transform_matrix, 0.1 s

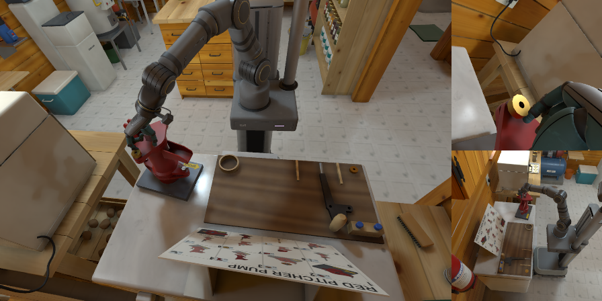R 473 -312 252, 0 0 -100, 44 -90 0, 25, tips 13 14 104, 12 67 105, 5 36 62. Base. Camera 853 20 722, -62 -14 -78, -12 99 -9
matrix: 0.900 0.436 0.003 0.473 0.436 -0.900 0.000 -0.312 0.003 0.001 -1.000 0.252; gripper: 0.025; thumb: 0.013 0.014 0.104; index: 0.012 0.067 0.105; middle: 0.005 0.036 0.062
base: 0.000 0.000 0.000

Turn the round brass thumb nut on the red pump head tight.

matrix: 0.898 0.439 0.003 0.492 0.439 -0.898 0.001 -0.297 0.003 0.000 -1.000 0.252; gripper: 0.024; index: 0.012 0.064 0.105
base: 0.000 0.000 -0.001
